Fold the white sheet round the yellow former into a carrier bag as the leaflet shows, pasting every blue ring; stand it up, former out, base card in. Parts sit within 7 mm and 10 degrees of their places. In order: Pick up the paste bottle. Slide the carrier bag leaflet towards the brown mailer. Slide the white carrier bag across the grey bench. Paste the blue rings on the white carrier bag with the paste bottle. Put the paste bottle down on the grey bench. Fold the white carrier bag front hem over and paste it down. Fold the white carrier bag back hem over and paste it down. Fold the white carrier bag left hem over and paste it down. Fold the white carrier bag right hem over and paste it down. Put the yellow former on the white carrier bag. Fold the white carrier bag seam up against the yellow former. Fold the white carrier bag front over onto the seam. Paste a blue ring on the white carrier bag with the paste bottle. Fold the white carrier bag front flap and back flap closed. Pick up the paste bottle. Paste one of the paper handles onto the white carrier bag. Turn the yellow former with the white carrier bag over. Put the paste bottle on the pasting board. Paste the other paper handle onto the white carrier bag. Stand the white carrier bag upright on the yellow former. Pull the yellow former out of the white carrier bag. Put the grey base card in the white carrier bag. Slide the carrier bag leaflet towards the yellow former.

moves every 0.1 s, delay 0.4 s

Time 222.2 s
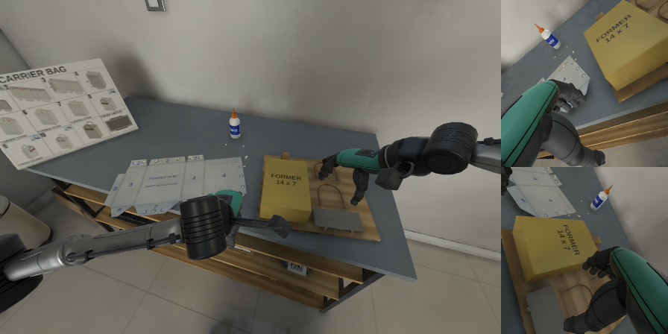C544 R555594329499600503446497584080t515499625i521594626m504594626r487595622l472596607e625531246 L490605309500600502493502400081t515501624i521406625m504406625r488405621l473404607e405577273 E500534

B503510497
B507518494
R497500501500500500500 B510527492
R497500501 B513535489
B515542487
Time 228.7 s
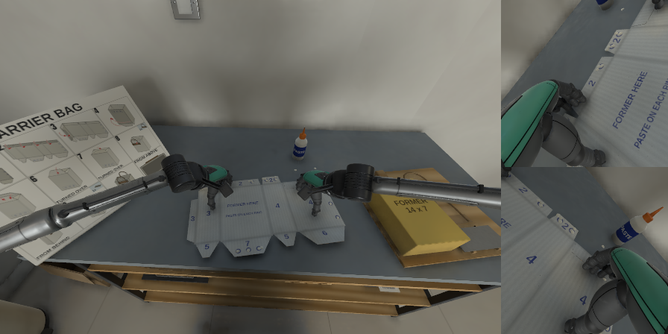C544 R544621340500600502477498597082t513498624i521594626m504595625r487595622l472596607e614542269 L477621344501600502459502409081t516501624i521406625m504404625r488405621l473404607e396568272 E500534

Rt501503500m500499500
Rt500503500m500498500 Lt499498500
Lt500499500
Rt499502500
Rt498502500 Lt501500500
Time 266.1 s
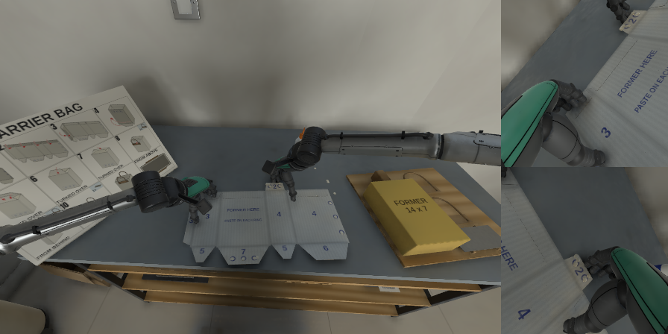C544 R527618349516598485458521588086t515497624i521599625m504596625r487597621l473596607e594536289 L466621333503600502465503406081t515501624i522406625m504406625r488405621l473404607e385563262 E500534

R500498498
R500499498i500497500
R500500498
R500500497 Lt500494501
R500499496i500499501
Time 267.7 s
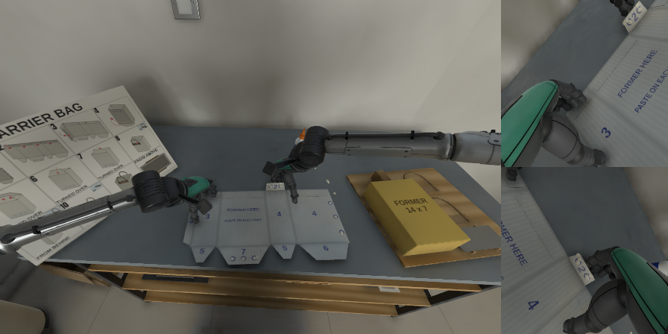C544 R527615345516598485458521588084t515497624i521596625m504596625r487597621l473596607e596534287 L466621333503600502465503406080t515501625i522406625m504406625r488405621l473404607e385563262 E500534

R500502491
R500504491e503498498
R501507492501500503500i500498501e508501494
R501510493505500509500e516508487 Lm500498501
R500513494506500512500e519511484
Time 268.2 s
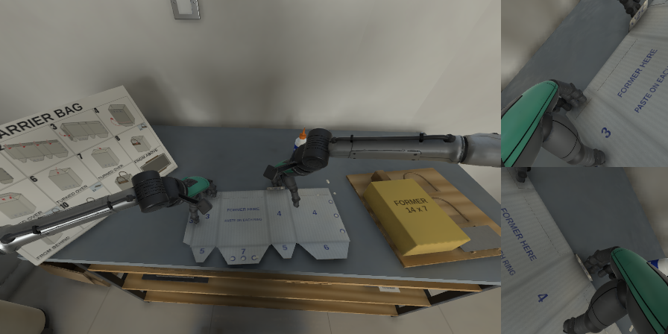C544 R527615340516598485458521588085t515497624i521597625m504596625r487597621l473596607e599534286 L466621333503600502465503406080t515501625i522406625m504405625r488405621l473404607e385563262 E500534

R500514495505500511500
R500511498503500507500 L498507500
Ri500500499 L498499500
Ri500501499 L499489501
Rm500501501 L499477502t500499500
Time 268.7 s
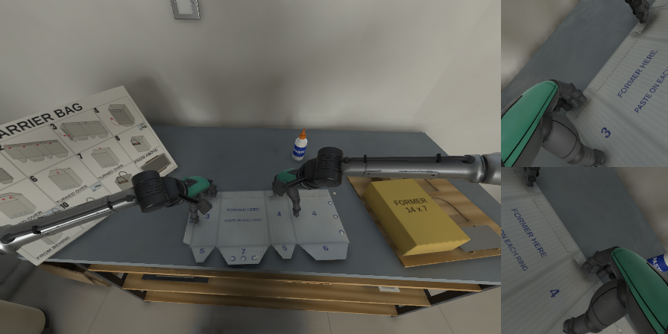C544 R526620337501600493456506589084t515497624i521595626m504596625r487597621l473596607e605538280 L466621333503600502465503406080t515500625i522406625m504405625r488405621l473404607e385563262 E500534

Ri500501500m500502502 L500477501t500504499m500502499
Rm500503502 L500488500t500505499
hold
Rm501503501
hold
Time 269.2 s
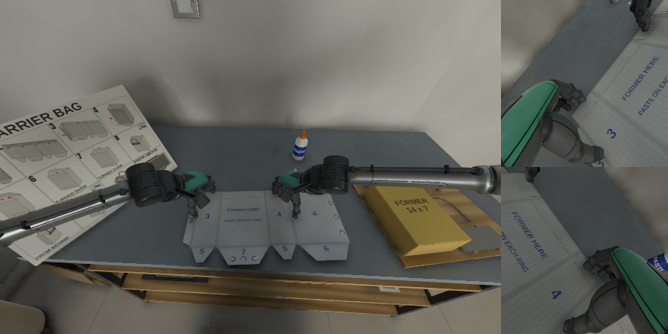C544 R526620336499600495456504589083t515497624i521596625m504595625r487597621l473596607e607539278 L466613333503600502465503406077t515497625i522406625m504404626r488405621l473404607e384561261 E500534

Rm501504501
hold
Rm501505501
hold
hold
Rm501505501
Rm501506501
hold
hold
Rm501507500
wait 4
Rm501507500
hold
Rm501508501
hold
hold
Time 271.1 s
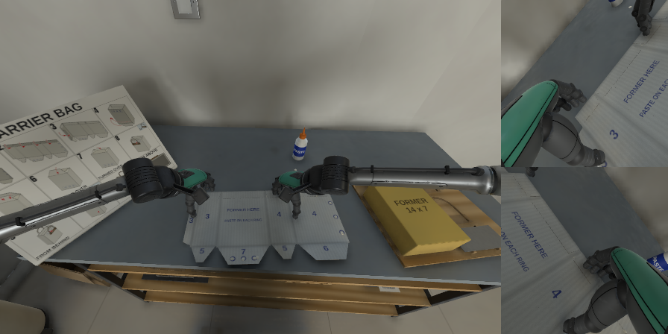C544 R527620336499600495456504590084t515497624i521596625m504596625r487597621l473596607e607539278 L466613333503600502465503406080t515500624i522406625m504405625r488405621l473404607e384561262 E500534

hold
hold
hold
hold
hold
hold
hold
Rm500506500
hold
hold
hold
hold
hold
hold
hold
Rm501505501
hold
hold
hold
hold
hold
Rm500505500
hold
hold
Rm500504501
hold
hold
Rm501504501
hold
hold
hold
hold
hold
hold
hold
Rm500504501
hold
hold
hold
hold
hold
hold
hold
Rm501503500
hold
hold
Rm500503501
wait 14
Rm500502501
hold
Rm501502502
hold
hold
hold
R500506499
hold
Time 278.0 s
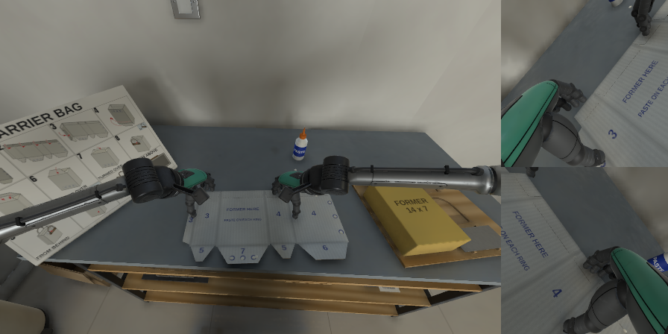C544 R526620337499600495456504590084t515497624i521596625m504596626r487597621l473596607e607539278 L466613333503600502465503406080t515500624i522406625m504405625r488405621l473404607e384561262 E500534

Rm500503500
hold
hold
hold
hold
hold
hold
hold
hold
hold
hold
Rm501503500
hold
hold
Rm500503501
hold
hold
hold
hold
hold
Rm501503502
hold
hold
hold
hold
hold
hold
hold
Rm500504500
hold
hold
hold
hold
hold
hold
Rm501503501
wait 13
Rm500503501
hold
hold
hold
hold
R501499499
R501491499
R500480501
R500474501m500498499 L500499500
R500481500
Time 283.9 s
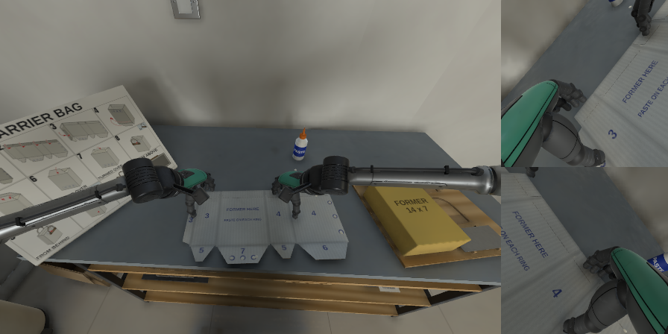C544 R527620336499600495456504590085t515497624i521596625m504598626r487597621l473596607e607538278 L466613333503600502465503406080t515500624i522406625m504405625r488405621l473404607e384561261 E500534

Rm500498499
Rm500499500
hold
hold
R500500499
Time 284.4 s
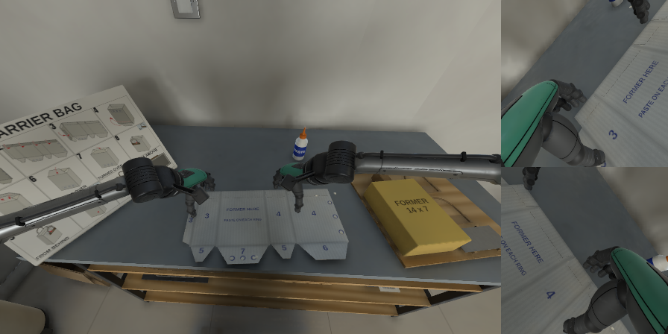C544 R527611336499600493456506589085t515497624i521596625m504597625r487597621l473596607e608535277 L466613333503600502465503406080t515500624i522406625m504405625r488405621l473404607e384561261 E500534

R500499498
R500499498
hold
hold
R500486501504491498500t500506500i500495500m500496500r500495500l500496502 L508483495500498500500t500504500i499496500m500496500r500496500l499497499
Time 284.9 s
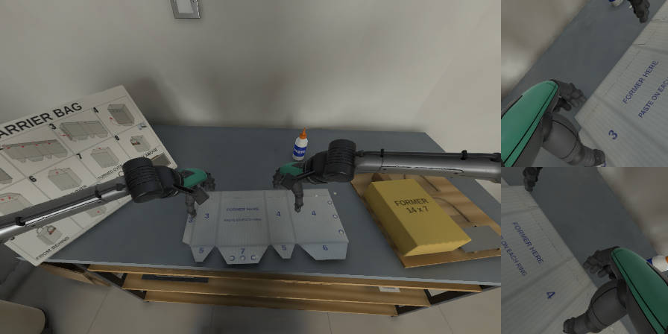C545 R527611336499600493455506589084t515497624i521596625m504596625r487597621l473596607e608535277 L466613333503600502465502406080t515500624i522406625m504405625r488405621l473404607e384561261 E500534

R500474503507482497500t500512500i500489500m500490500r500490500l500490503e505485494 L517467489501496499500t500510500i500491500m500491500r500491500l499493497
R502472509508478496500t500513500i500487500m500488500r500488500l500491502 L529468481501495499500t500511499i500491499m500489500l499492496
R503479515508478496500t500504500i500498500m500499500r500494500l500498500 L538481475501495499500i500494499r500494500e517507520
R503487523508479496500t501514500i500494500m500497500r500496500l499500499 L547492471500496499500r500496500
R504493529508479496500t500501500i500499500m500499500l499503498 L551496469500496499500
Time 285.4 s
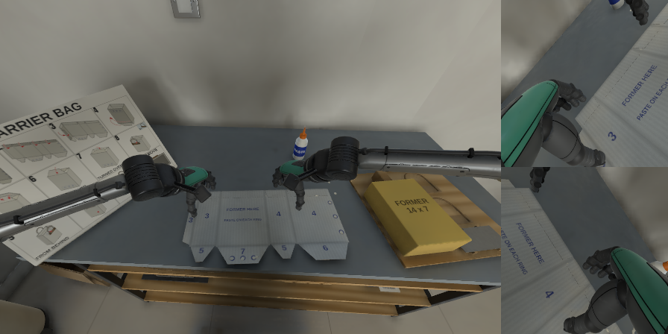C545 R527604337503600500441502581068t515506624i521588625m504589625r487589621l473587610e609532275 L471604330504600503469504405095t515508624i521397625m504399625r487398621l472400604e385560263 E500534

R505497533508478496500t500511500i500492500m500495500l499502498 L553499466500496499500
R506497535509478496500t499496500i500499500l499502499 L553498466501495498500
R506497535509479496500i500501500l499501499 L553498466501495498500e554519525
R506498534509478496500 L552498466501496499500e559515522
R506499535509478496500l500501499 L552498466501496499500e563514517
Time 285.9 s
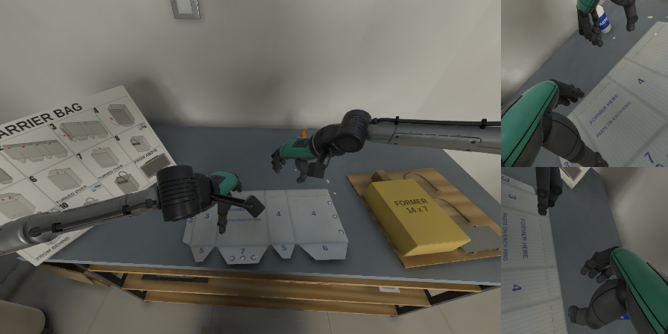C545 R529599352508598517414498552050t515517624i521580625m504584625r487583621l473583610e607529277 L496601313506600504477505403096t515512623i521394624m504394625r487393621l472396602e401569275 E500534

R506499533508480496500 L549499468500496499500e561513510
R503499520505487498500 L531499479
R501499507 L511499492
hold
hold
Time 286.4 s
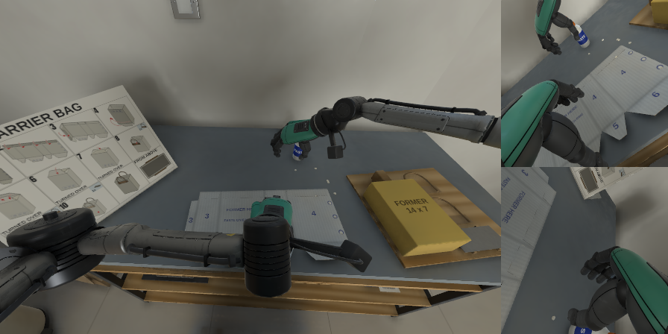C545 R532598369506595532402500520056t514512624i521582625m504583625r487583621l473585609e600536284 L520600297507600506485507401096t515512623i521394624m504394625r487393621l472396602e432577285 E500534

hold
hold
hold
R500499500 L501499500
hold
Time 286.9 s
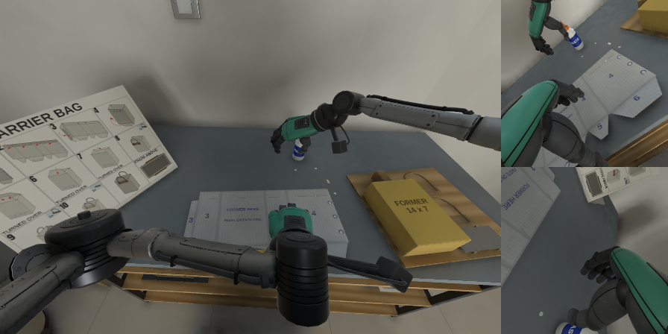C544 R532598371505594534401500515056t514512624i521582625m504583625r487583621l473585609e599537285 L523600295508600505485506401096t515512623i521394624m504394625r487393621l472396602e435578286 E500534

hold
hold
R500500500
hold
hold
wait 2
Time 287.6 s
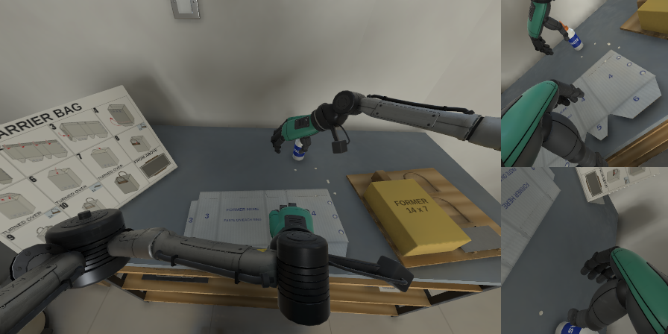C545 R532598371505594534401500515056t514512624i521582625m504583625r487583621l473585609e599537285 L524600295508600505485506401096t515512623i521394624m504394625r487393621l472396602e436578286 E500534

B499497501
B497492503
L501500499 B496487504
B494482506
B492476508
B490471510
B489467511
B487462513
